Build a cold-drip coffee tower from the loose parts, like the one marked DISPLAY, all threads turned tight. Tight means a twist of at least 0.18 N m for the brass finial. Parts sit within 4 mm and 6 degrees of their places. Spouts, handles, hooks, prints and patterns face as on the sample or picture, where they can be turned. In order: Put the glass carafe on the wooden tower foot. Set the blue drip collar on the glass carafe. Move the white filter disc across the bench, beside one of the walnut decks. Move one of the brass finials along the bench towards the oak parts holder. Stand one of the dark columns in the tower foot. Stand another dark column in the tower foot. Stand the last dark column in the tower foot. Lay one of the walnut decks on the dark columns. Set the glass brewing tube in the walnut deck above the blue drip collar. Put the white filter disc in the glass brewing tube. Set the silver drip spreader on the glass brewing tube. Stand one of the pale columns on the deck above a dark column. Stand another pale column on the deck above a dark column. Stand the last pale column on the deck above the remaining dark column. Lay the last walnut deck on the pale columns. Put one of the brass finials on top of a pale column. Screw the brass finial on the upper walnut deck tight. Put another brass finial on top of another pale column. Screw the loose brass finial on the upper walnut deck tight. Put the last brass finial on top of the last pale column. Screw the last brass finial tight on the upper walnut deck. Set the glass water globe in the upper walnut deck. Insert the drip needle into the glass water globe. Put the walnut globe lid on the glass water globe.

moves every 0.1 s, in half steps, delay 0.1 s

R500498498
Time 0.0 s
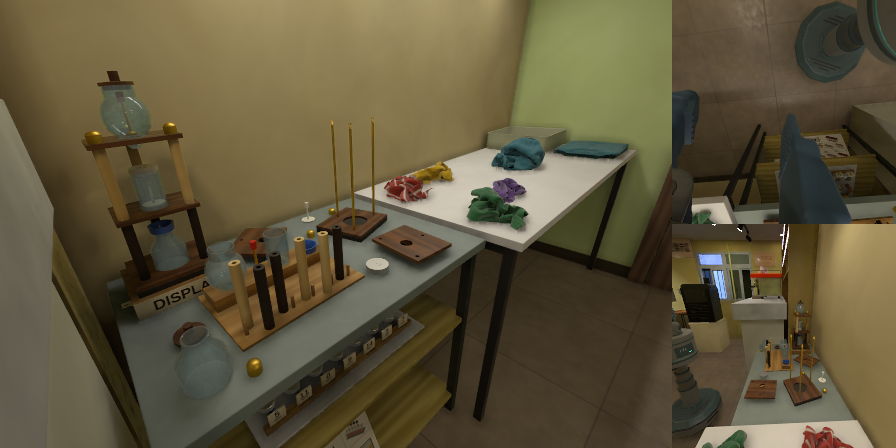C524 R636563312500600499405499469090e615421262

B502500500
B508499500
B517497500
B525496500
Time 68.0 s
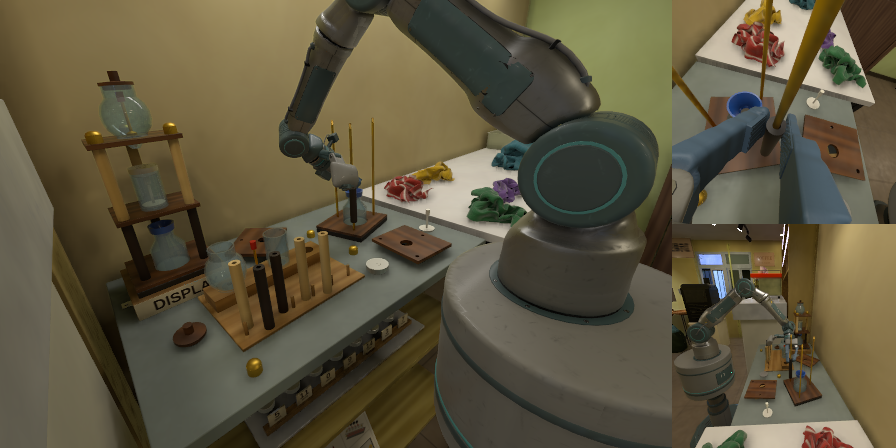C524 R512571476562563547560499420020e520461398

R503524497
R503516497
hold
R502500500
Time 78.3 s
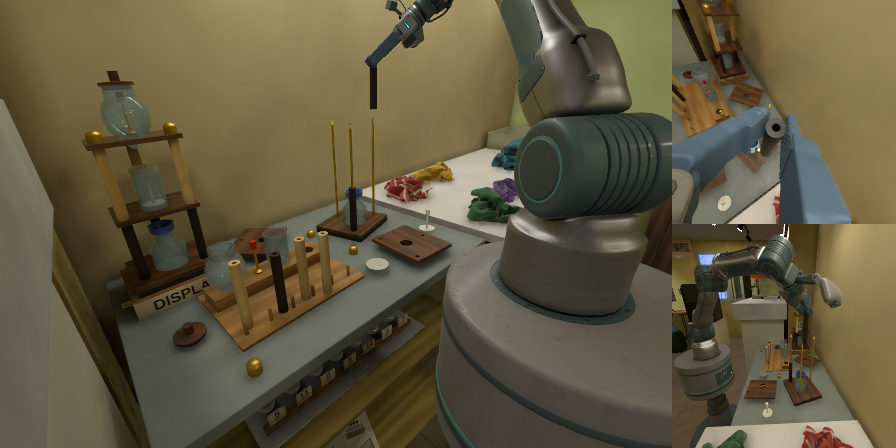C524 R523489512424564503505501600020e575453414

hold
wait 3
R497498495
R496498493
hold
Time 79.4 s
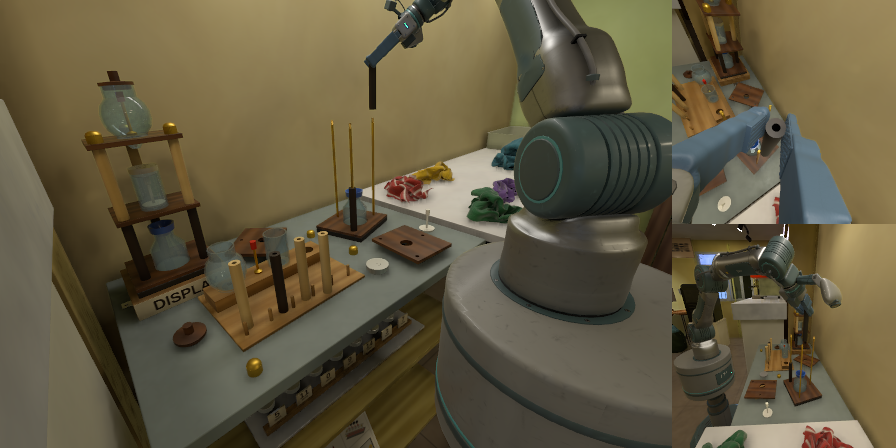C524 R523489511424564503505501600020e575453414

R495512479
R498512482
R497512488500500498500
R499508494
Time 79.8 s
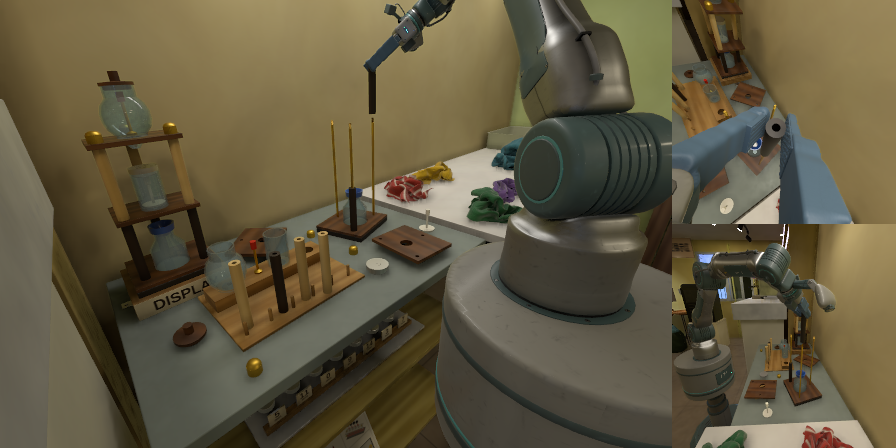C524 R522492508423564503505501600020e574450410

R500502498
hold
R499498496
hold
hold
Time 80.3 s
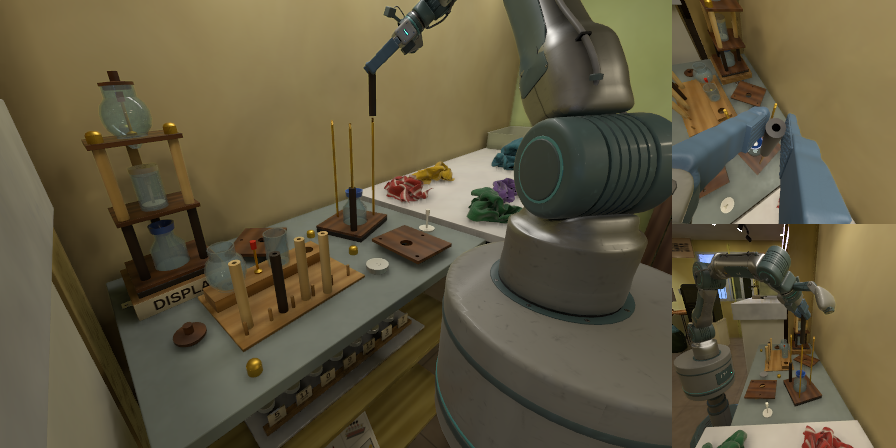C524 R522493508424565503505501600020e574450410

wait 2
R499500496
R499502496
R499504496
R499506496
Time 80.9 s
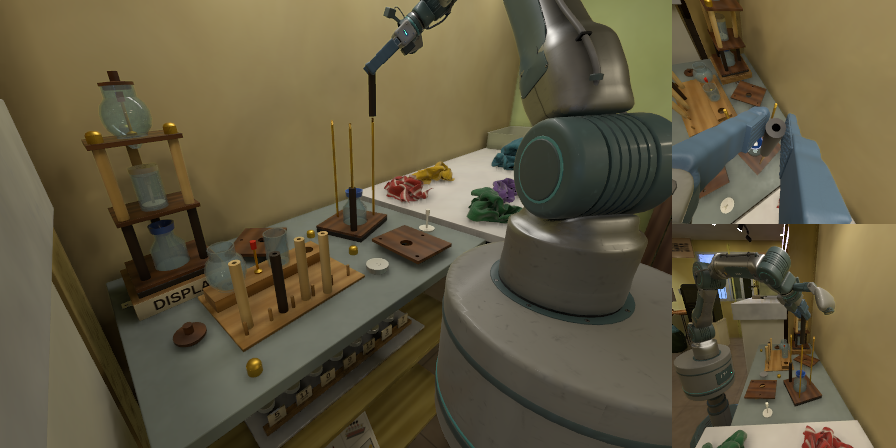C524 R522494508424565503505501600020e574450410

R500506498
R500506498
R499506496
R499506496
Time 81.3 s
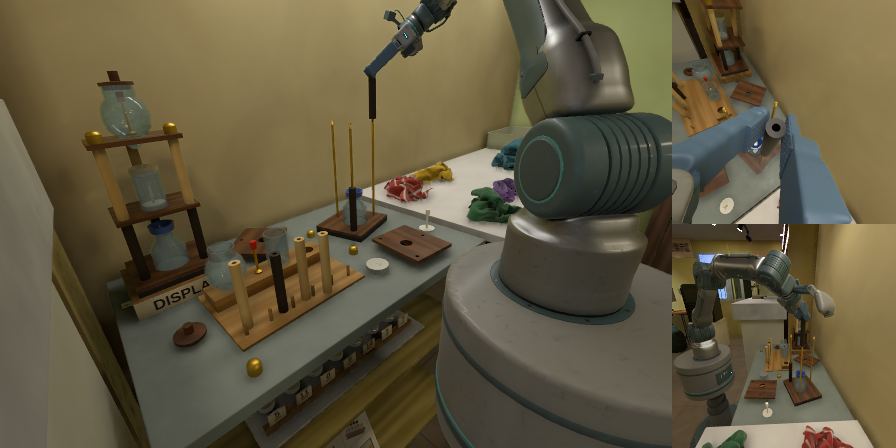C524 R522496508424565503505501600020e574450410

R499506496
R499506496
R499506496
R499506496
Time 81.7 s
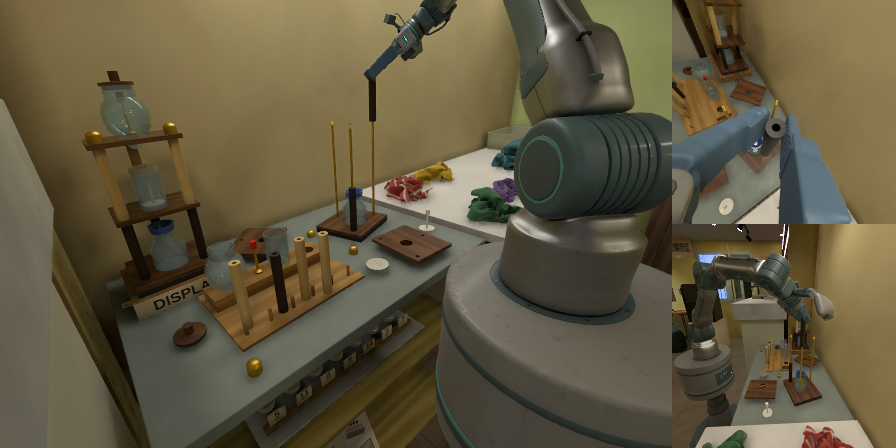C524 R522498508424565503505501600020e574450410

R500506498
R500506498
R500506498500500500500
hold
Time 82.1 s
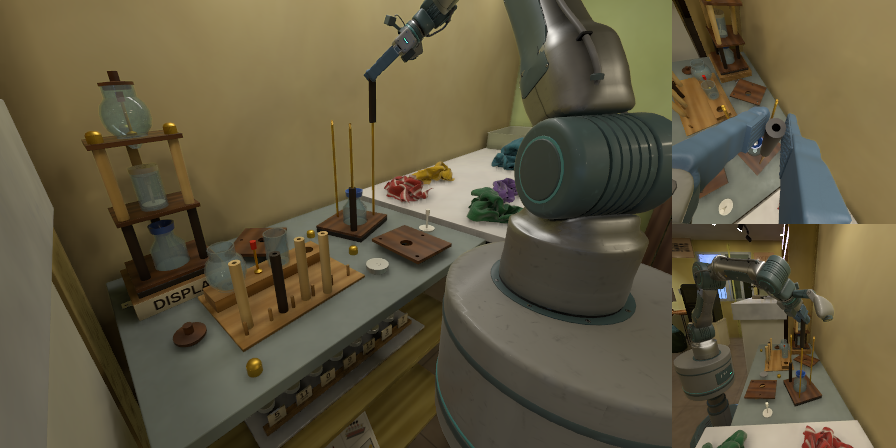C524 R522498508424564503505501600020e574450410

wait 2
R498508499
R498508500
hold
R496508499
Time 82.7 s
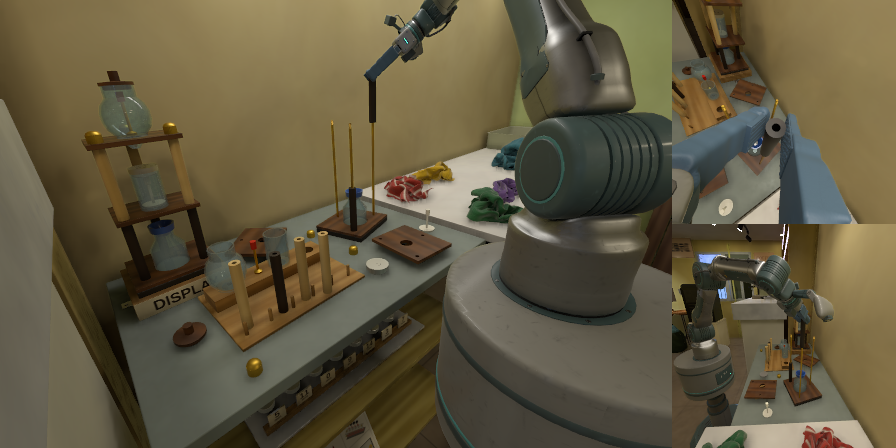C524 R522498508424564503505501600020e574450411

R495508495
hold
R499508494
R501508496
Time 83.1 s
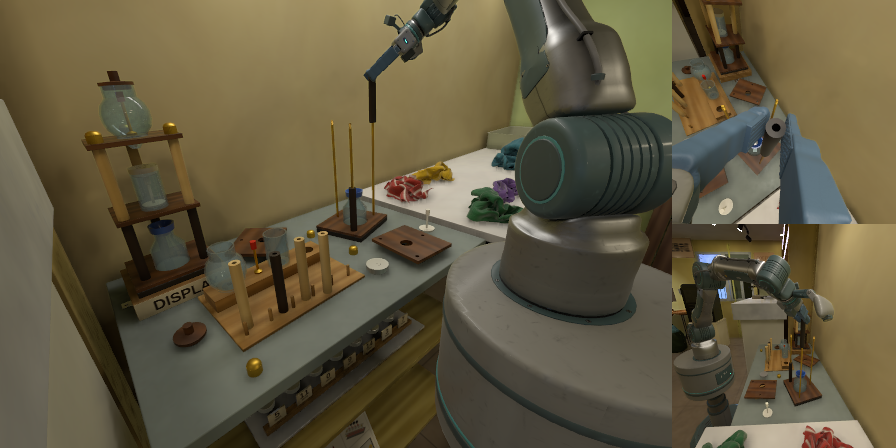C524 R522498507424565503505501600020e574450410

hold
R501510498
R500510500
R499510502
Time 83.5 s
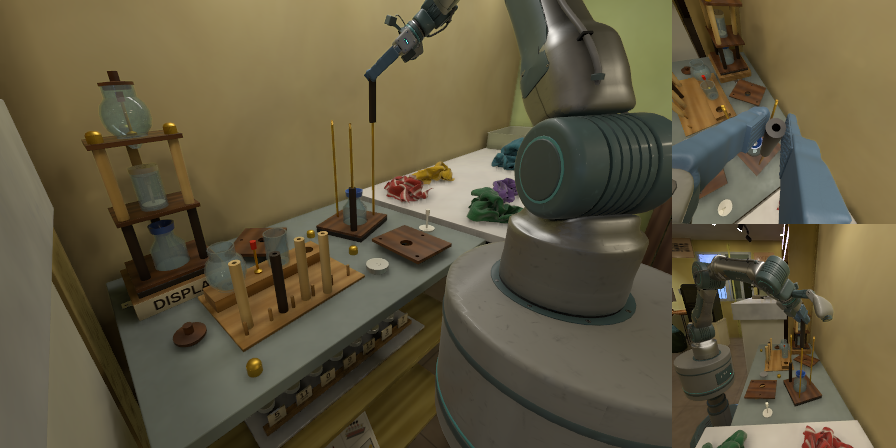C524 R522498507423564503505500600020e575450410

R498512500
R497514497
hold
R498516499
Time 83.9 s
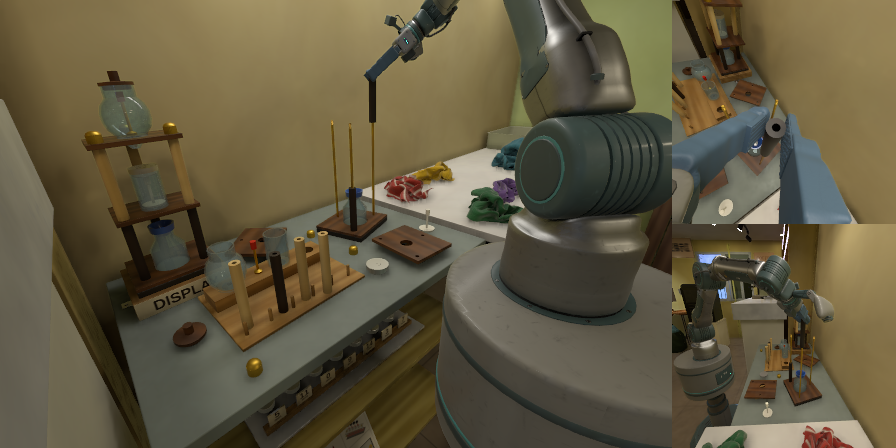C524 R522498508423564503505501600020e574450411

hold
R500498498500500500500
hold
R497498497
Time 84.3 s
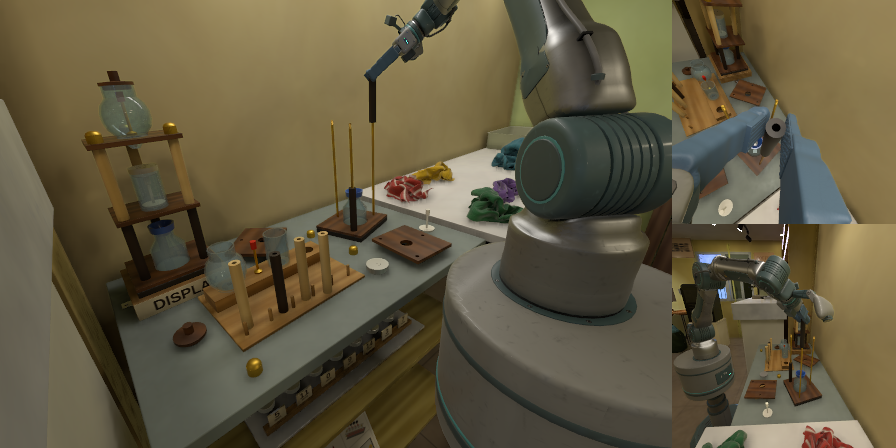C524 R522498508423564503505501600020e575450411

hold
hold
hold
hold
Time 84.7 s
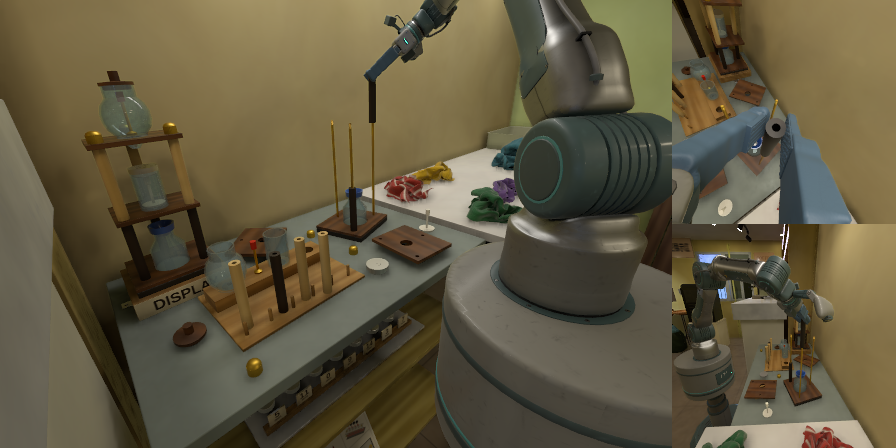C524 R522498508423564503505501600020e574450410

R498498499
R498498500
R496498499
R495498495
R496498493
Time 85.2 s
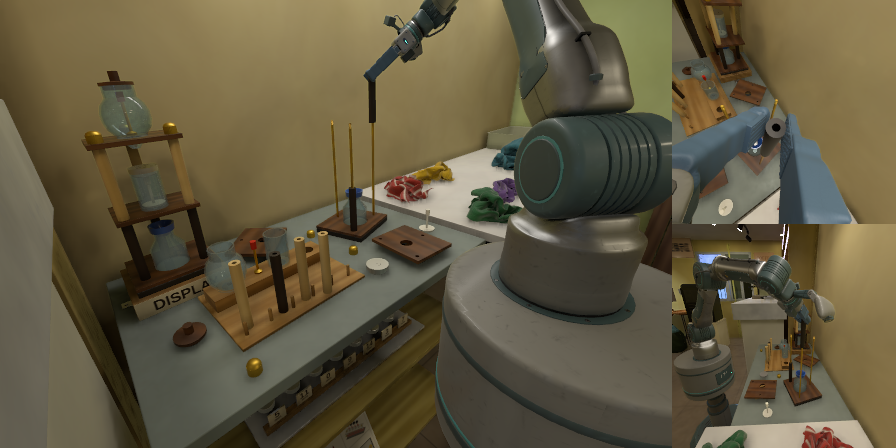C524 R522498508424565503505501600020e574450411

R500498492
R502498493
R503498495500500500500
R502498500
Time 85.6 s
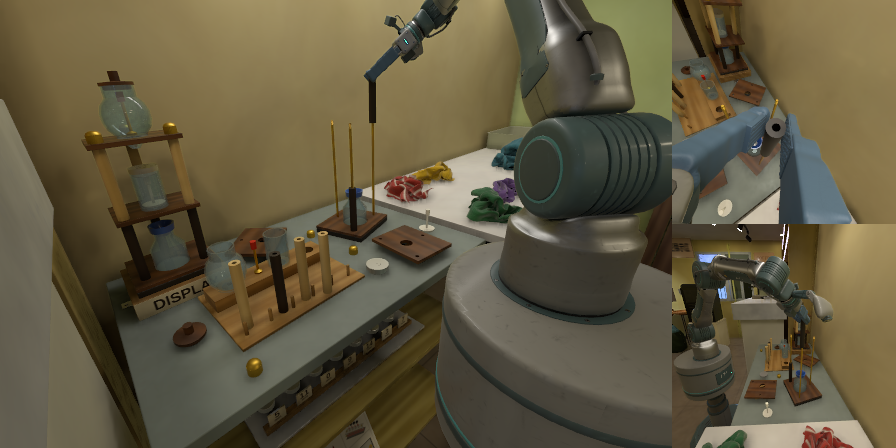C524 R522499507423564504505500600020e574449410

R500498502
R499498502
R496498501
R497498497
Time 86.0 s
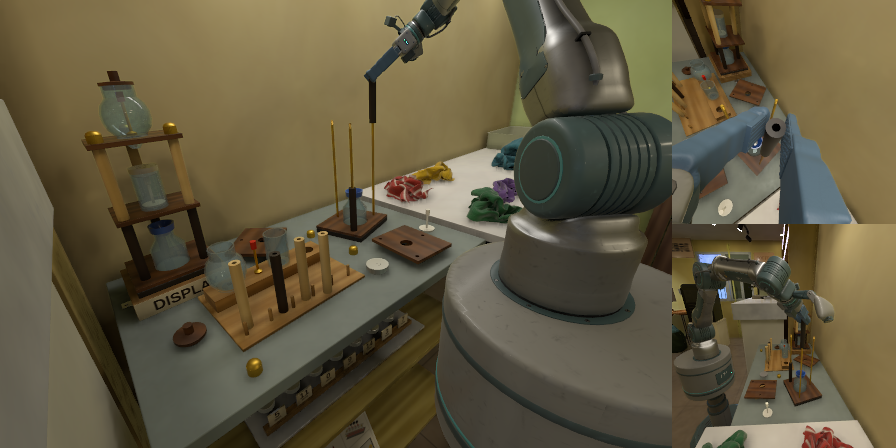C524 R522499508424564503505501600020e575450411

R497500495
R499500496
R499500496
hold
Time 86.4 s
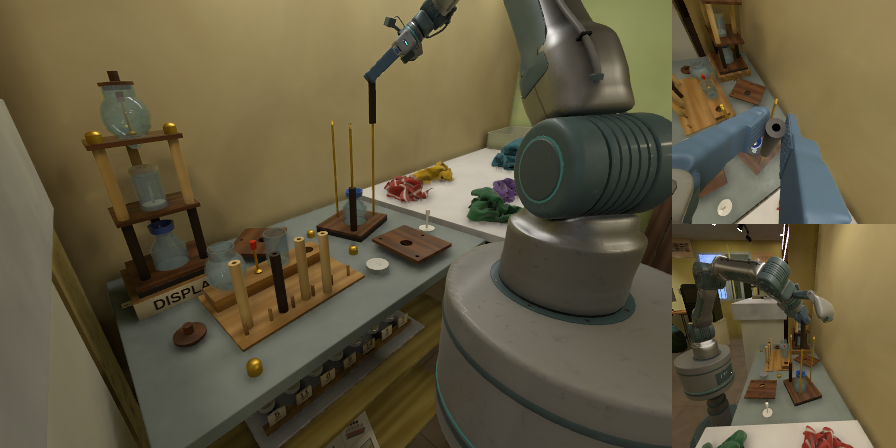C524 R522499508424564503505500600020e574450410

hold
hold
R499518496
R499540496
R500564498
